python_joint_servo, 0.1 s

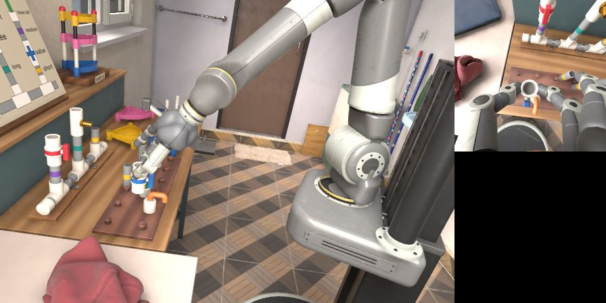R joints -32 4 -9 135 3 8 80, 532 199 151, 53 22 -82, 44 -90 4, 25, tips 0 -27 175, 30 95 176, 0 22 177, -30 95 176. Torso joints 646. Base. Camera 122 792 544, 29 -86 -42, -91 -38 15
arm.servo_j([-0.561, 0.062, -0.165, 2.355, 0.049, 0.134, 1.394])
arm.gripper.move(0.025)
arm.move_thumb(0.000, -0.027, 0.175)
arm.move_index(0.030, 0.095, 0.176)
arm.move_middle(0.000, 0.022, 0.177)
arm.move_ring(-0.030, 0.095, 0.176)
torso.move(0.646)
base.move(0.000, 0.000, 0.000)

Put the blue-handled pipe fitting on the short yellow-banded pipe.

arm.servo_j([-0.398, 0.079, -0.063, 2.315, 0.248, 0.166, 1.129])
arm.gripper.move(0.010)
arm.move_thumb(0.000, 0.000, 0.163)
arm.move_index(0.030, 0.094, 0.176)
arm.move_middle(0.000, -0.017, 0.156)
arm.move_ring(-0.030, 0.094, 0.176)
